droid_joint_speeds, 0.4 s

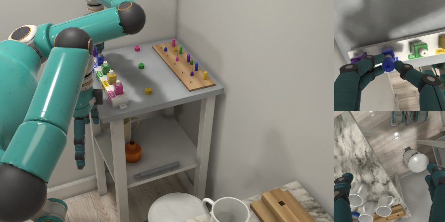R joints 134 81 -58 126 130 -106 -6, 331 -184 241, 0 0 -100, 0 100 0, 126, tips 0 -75 146, 12 74 147, -12 74 147. L joints 135 25 94 128 -109 -87 -25, 256 498 104, 0 0 -100, 16 -99 0, 14, tips 0 16 145, 12 -15 146, -12 -15 146. Torso joints 361. Base. Camera 504 -875 847, 1 80 -60, 100 0 2

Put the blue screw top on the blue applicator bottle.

[0.00, 0.00, 0.00, 0.00, 0.00, 0.00, 0.00, 0.00, 0.000, 0.000, 0.000, 0.000, 0.000, 0.000, 0.000, 0.000, 0.000, -0.03, 0.00, 0.05, 0.02, 0.05, 0.03, -0.02, 1.00, 0.000, 0.000, 0.000, 0.000, 0.000, 0.000, 0.000, 0.000, 0.000, 0.000, 0.000, 0.000, 0.000]
